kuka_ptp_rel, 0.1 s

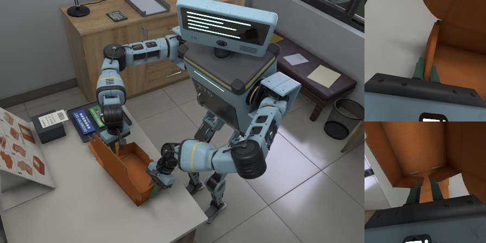R joints 116 25 -98 85 91 -82 -30, 551 -120 77, 0 0 -100, 100 0 0, 26. L joints 121 25 -121 105 50 -61 99, 561 115 22, 54 2 -84, 2 -100 -1, 10. Torso joints 418. Base. Camera 955 610 1081, -52 -48 -71, -73 68 8

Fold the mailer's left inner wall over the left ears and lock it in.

R: GRIP(27.4)
L: GRIP(8.8)
